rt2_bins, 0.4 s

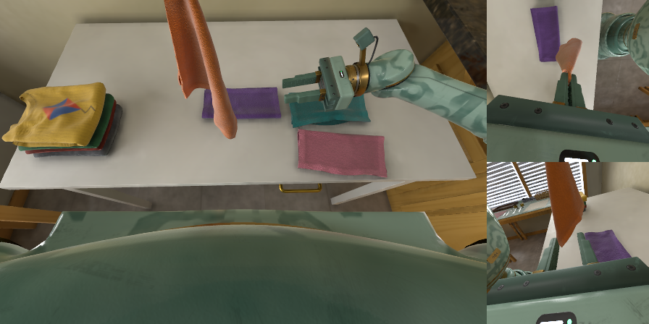R 447 -103 964, -3 98 -19, 100 3 0, 34. L 452 95 1180, 0 -13 -99, -97 25 -3, 3. Base. Head 0 69. Camera 144 0 1292, 36 0 -93, 0 -100 0

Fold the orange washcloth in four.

0 130 132 130 127 128 134 177 128 128 129 129 120 72 254 128 128 128 128 128
